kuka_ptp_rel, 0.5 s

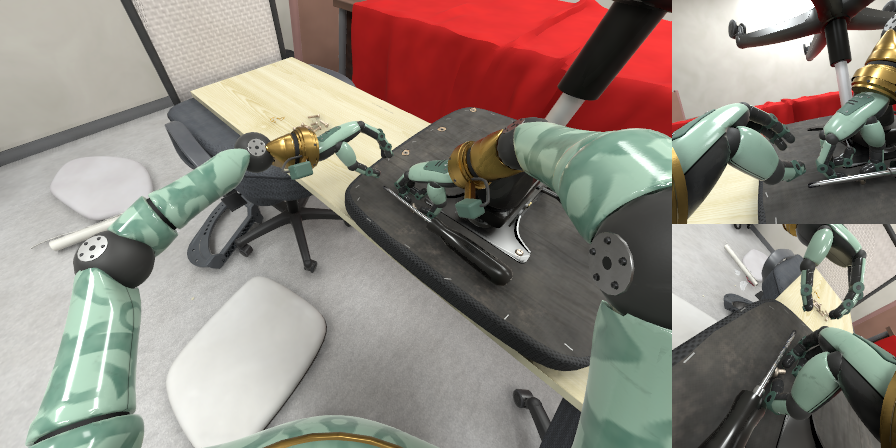R joints 151 -8 -11 89 54 -49 -78, 463 -122 58, 0 0 -100, 74 68 0, 9, tips 14 24 90, 15 55 92, 5 36 62. L joints 96 25 95 69 -40 -29 -10, 508 -56 120, -6 -78 -62, -74 45 -50, 24, tips 13 -21 105, 20 -57 105, 5 -58 105. Torso joints 301. Camera 132 3 416, 63 2 -78, 4 -100 0

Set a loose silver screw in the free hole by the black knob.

R: PTP_REL {A1 -0.09, A2 -0.10, A3 0.16, A4 0.07, A5 0.12, A6 0.21, A7 -0.01}
R: GRIP(0.0)
R: SET_thumb({thumb_x 0.0, thumb_y 0.9, thumb_z 0.0})
R: SET_index({index_x 0.7, index_y -6.3, index_z -0.2})
L: GRIP(24.3)
